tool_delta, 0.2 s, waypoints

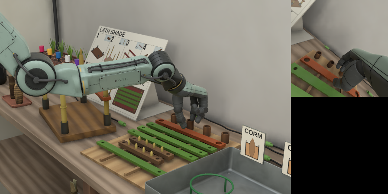R 139 519 1261, 9 99 8, 73 -12 67, 35, tips 20 29 148, 31 83 150, 8 83 150, -13 49 80. Base. Camera 585, 0 33 94, 100 1 0

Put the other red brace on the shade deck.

R500499506500500500499t500500500r500500500
